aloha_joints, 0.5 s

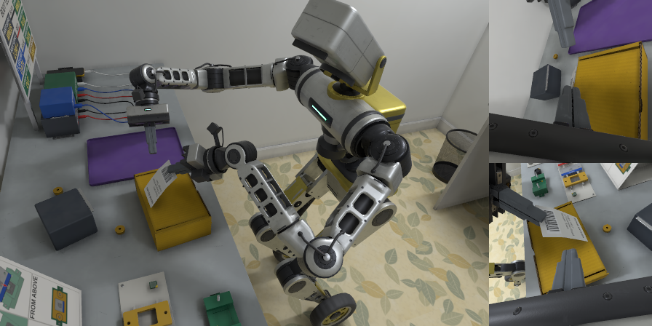R joints 71 34 -49 74 -78 81 -48, 560 -109 174, 10 74 -67, 99 -14 0, 0. L joints 59 26 -54 112 -139 67 -35, 526 -13 171, 65 -55 -52, -63 -2 -78, 0. Torso joints 285. Base. Camera 664 689 817, -33 -68 -66, -92 38 7
[1.035, 0.462, -0.936, 1.956, -2.425, 1.161, -0.612, 0.00, 1.242, 0.598, -0.860, 1.293, -1.356, 1.416, -0.843, 0.00, 0.285, 0.000, 0.000, 0.000]

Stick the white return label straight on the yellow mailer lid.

[0.944, 0.498, -0.962, 2.037, -2.505, 1.127, -0.574, 0.00, 1.242, 0.598, -0.860, 1.293, -1.356, 1.416, -0.843, 0.00, 0.285, 0.000, 0.000, 0.000]
